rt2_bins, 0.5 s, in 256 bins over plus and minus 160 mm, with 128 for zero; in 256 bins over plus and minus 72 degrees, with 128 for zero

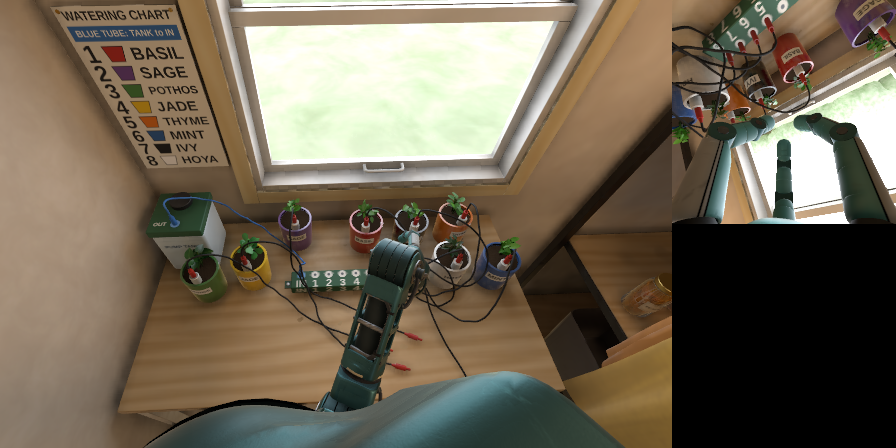R 314 -418 268, 59 -57 -57, 71 3 70, 27, tips 0 -22 153, 19 11 153, -19 11 153. Base. Head -40 52. Camera 87 -48 874, 47 -40 -78, -65 -76 0

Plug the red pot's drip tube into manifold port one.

0 35 118 120 124 183 127 207 128 128 128 128 128 128 128 128 128 128 128 128 128 128
